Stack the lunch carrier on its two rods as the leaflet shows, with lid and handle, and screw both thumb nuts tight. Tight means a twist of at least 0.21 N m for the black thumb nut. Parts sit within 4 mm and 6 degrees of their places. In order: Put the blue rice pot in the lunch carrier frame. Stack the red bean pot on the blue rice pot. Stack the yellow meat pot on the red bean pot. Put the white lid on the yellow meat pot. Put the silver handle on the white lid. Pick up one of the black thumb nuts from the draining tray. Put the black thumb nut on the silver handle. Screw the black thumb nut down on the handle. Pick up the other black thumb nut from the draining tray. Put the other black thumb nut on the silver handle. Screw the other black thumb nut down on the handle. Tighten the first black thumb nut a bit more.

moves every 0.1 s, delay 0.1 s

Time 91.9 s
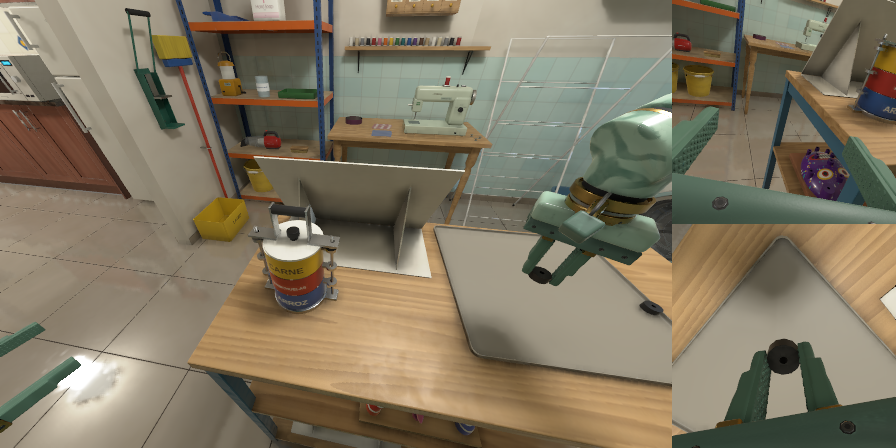C538 R583574310501600500424501565026e618514246 L389595292544508589590501455110e410588187 E518538

R450481510500485501500
R450481511500486501500
R449481511500488501500
R449481510500489500500
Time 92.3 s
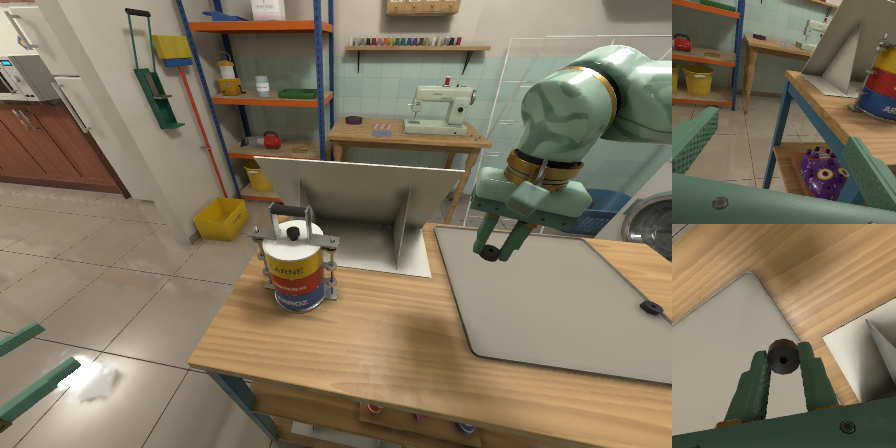C538 R558565315500600499410501544026e602508259 L389595292544508589590501455110e410588187 E518538

R449482511500489500500
R449485511500490500500
R448489511501491501500
R448493511501492501500
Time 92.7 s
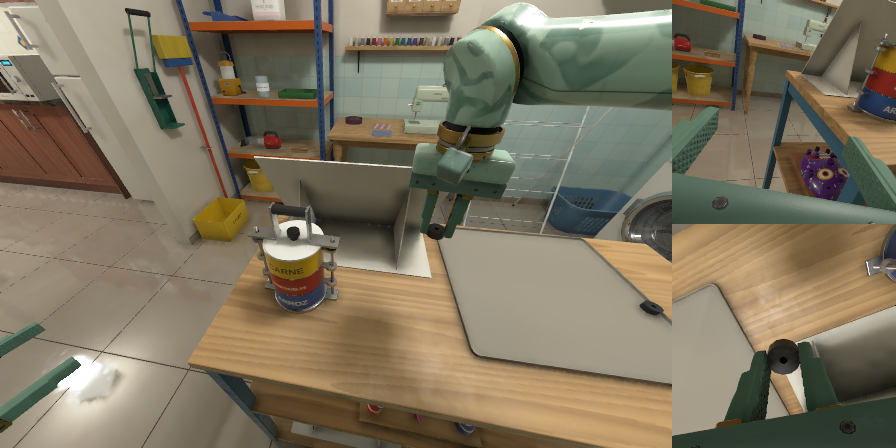C538 R536559320501600499405501530026e585504268 L389595292544508589590501455110e410588187 E518538

R447497511500493500500
R447500512501493500500
R448503511501494501500
R452506510501496501500
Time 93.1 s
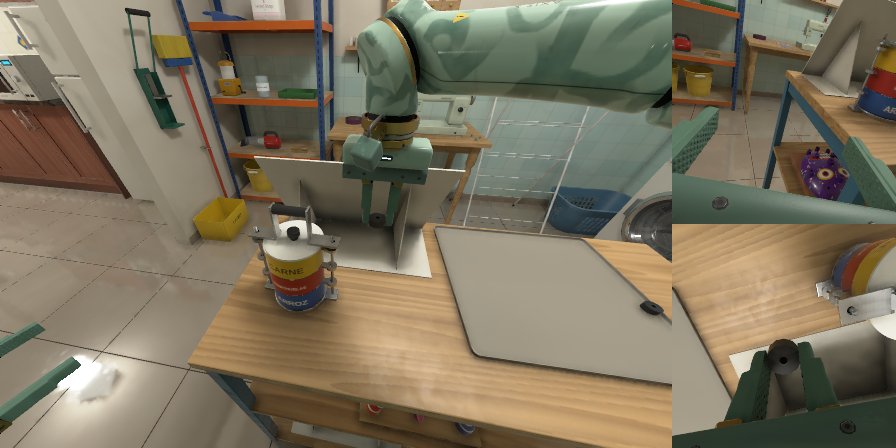C538 R513558325501600499402501520026e564506275 L389595292544508589590501455110e410588187 E518538

R463506509
R476504506501499500500
R488502503
R495501502
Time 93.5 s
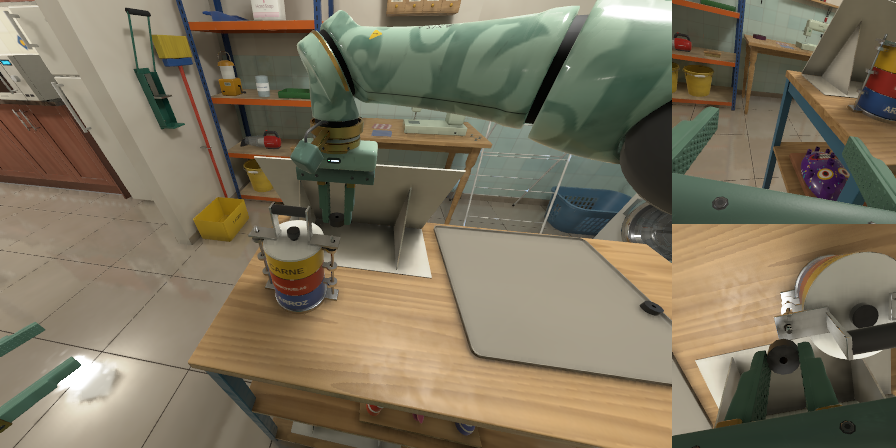C538 R501560328501600500402501518026e551509277 L389595292544508589590501455110e410588187 E518538

R498500501
hold
hold
hold
R500502498500495500500
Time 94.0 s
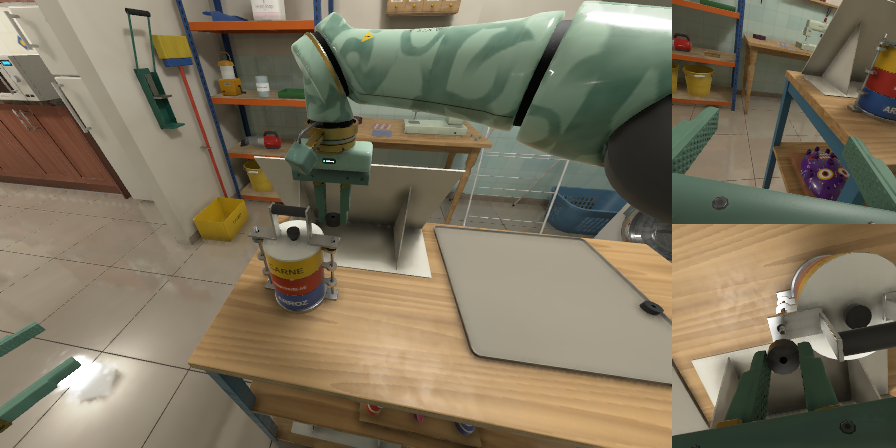C538 R501560329501600500402501518026e550510277 L389595292544508589589501455110e410588187 E518538

R499504496500489500500
R499505494500487500500
R499506494500487500500
R499506496500491500500
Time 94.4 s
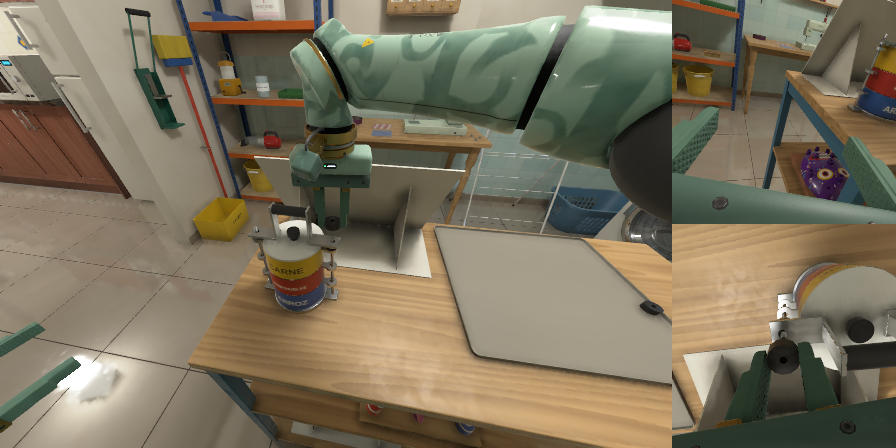C538 R500562327501600500400501503026e552510277 L389595292544508589589501455110e410588187 E518538

R499506497500495500500
R500507498500497500500
R500507499
R500507500
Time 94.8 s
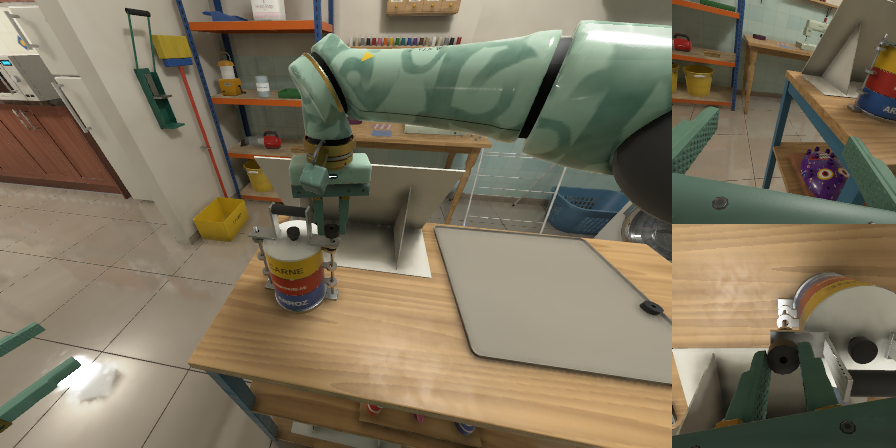C538 R500566326501600500400501495026e553511278 L389595292544508589589501455110e410588187 E518538

R500507500
R500504499
hold
hold
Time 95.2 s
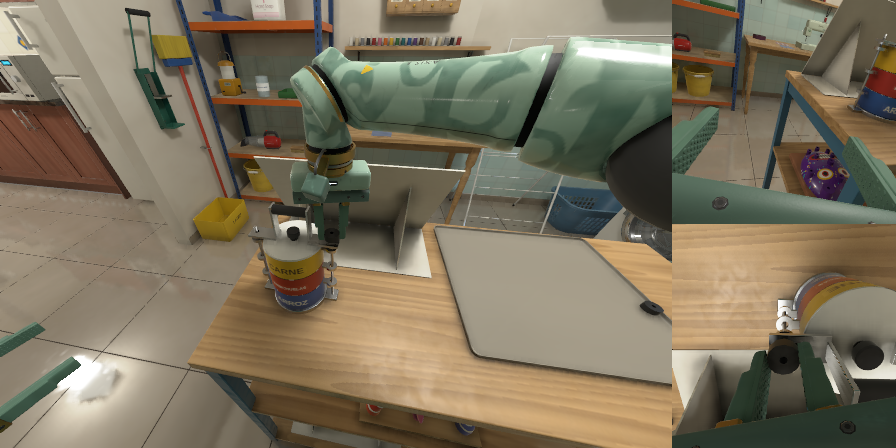C538 R500567326501600500400501495026e553512278 L389595292544508589589501455110e410588187 E518538

R500501499499523500500
R500501499500546500500
R500501499500554500500
R500501499500554500500
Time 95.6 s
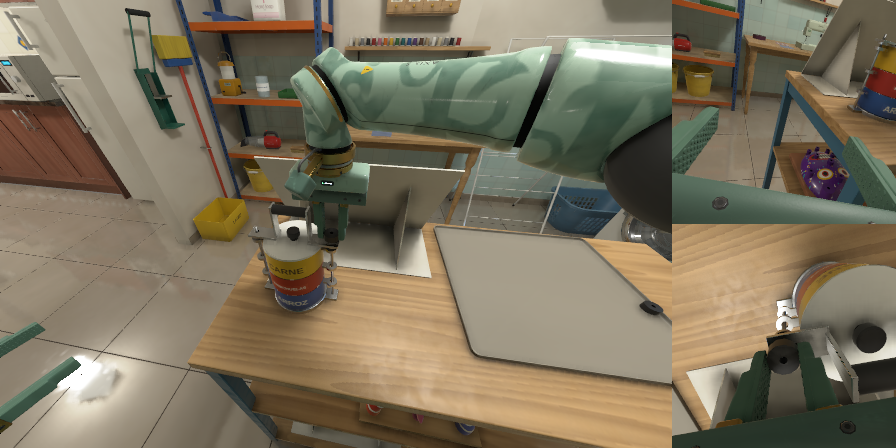C538 R500568326501600500404500528026e553512278 L389595292544508589589501455110e410588187 E518538

R500501499500555500500
R500501499500555500500
R499501500500555500500
R499501500500555500500
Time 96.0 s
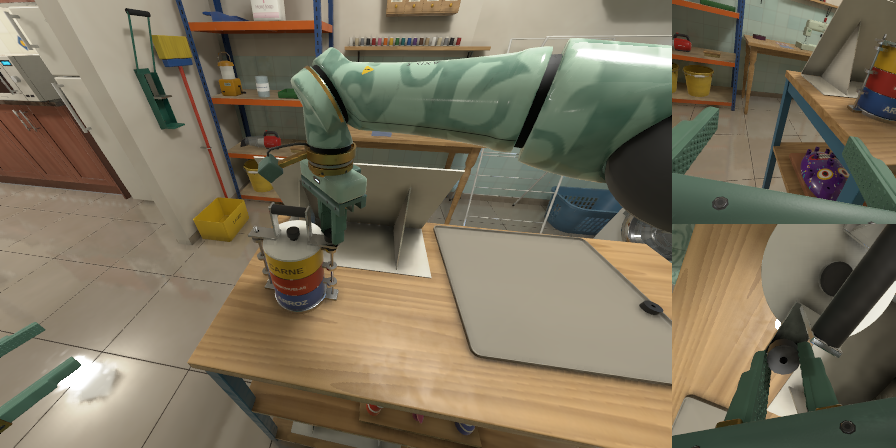C538 R500568326501600500463500593026e553512278 L389595292544508589589501455110e410588187 E518538

R499501500501555500500
R499501500501555500500
R499501501501555500500
R499501501501555500500
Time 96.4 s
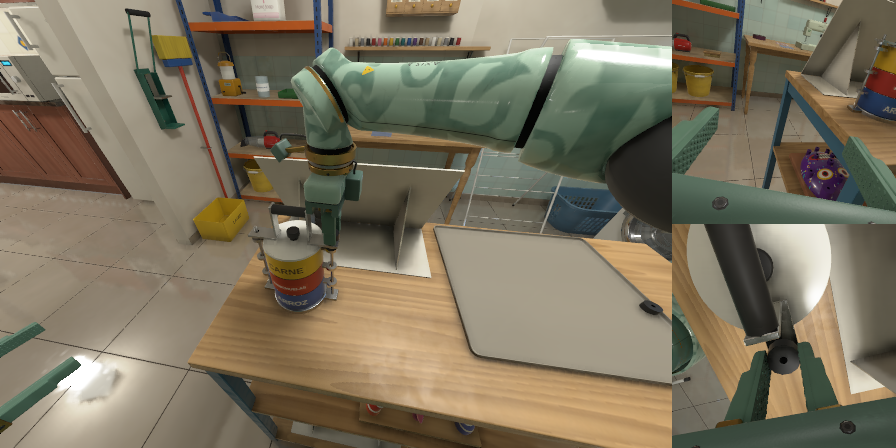C538 R500568326501600500542500591026e553512278 L389595292544508589589501455110e410588187 E518538

R499500501501555500500
R499500501501555500500
R500500502501555500500
R500500502501555500500
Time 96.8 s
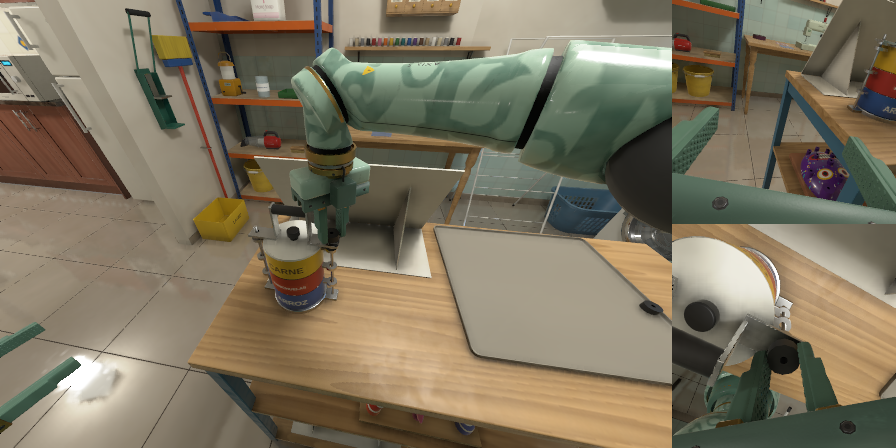C538 R500568325500600499591500541026e554512278 L389595292544508589589501455110e410588187 E518538

R500500502501555499500
R500500502501555499500
R500500502500555500500
R500500501500555500500
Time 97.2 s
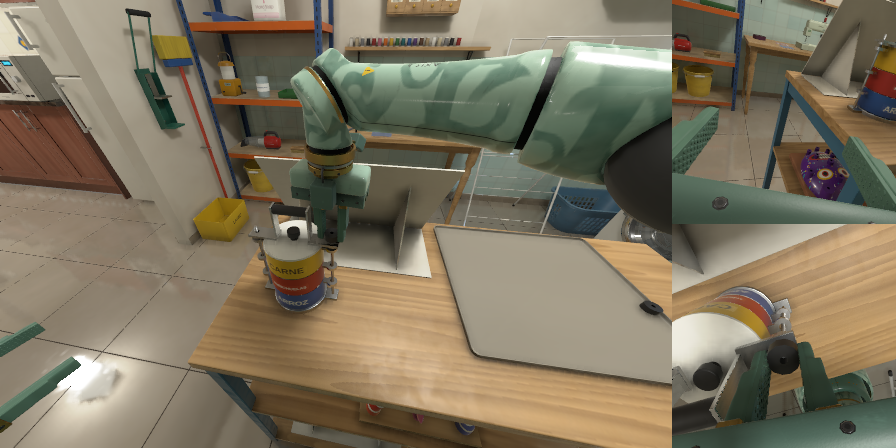C538 R500568326500600500592500461026e554513278 L389595292544508589589501455110e410588187 E518538

R501500501501555499500
R501500501500555499500
R501500501500555500500e498496498
R501500500500555500500
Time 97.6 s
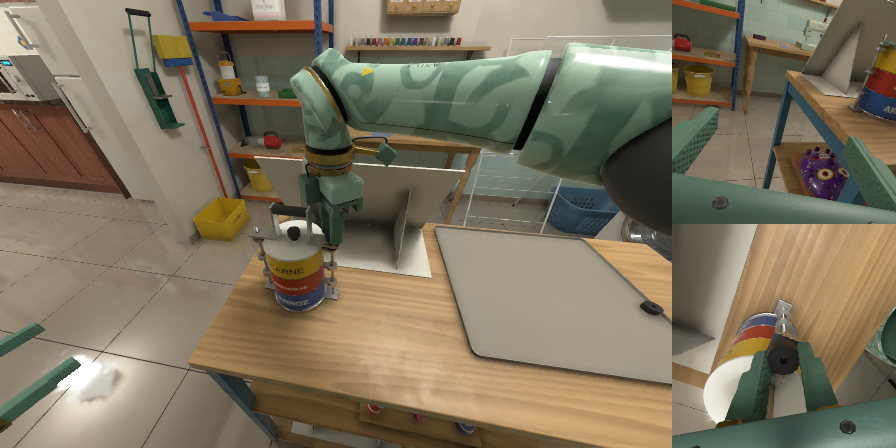C538 R500568326501600500535500406025e554513278 L389595292544508589589501455110e410588187 E518538

R501500500500555500500
R501500500500554500500
R501500500500554499500
R501500500500551499500
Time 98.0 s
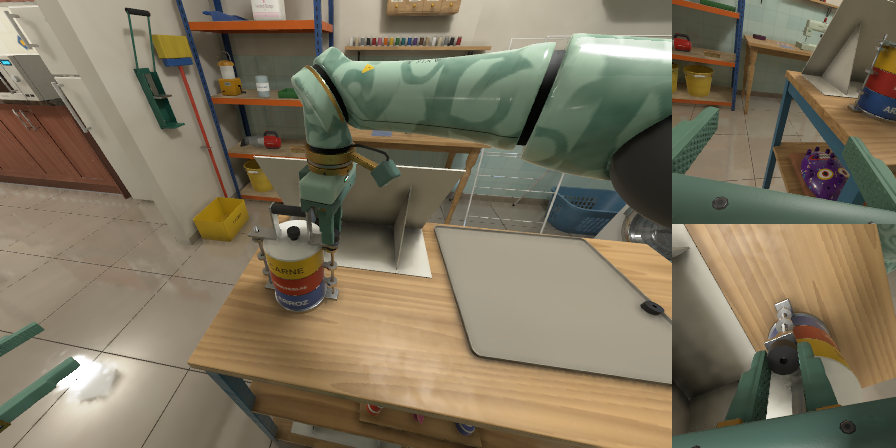C538 R500567326500600500447500416025e553511278 L389595292544508589589501455110e410588187 E518538

R501500499500532500500
hold
hold
hold
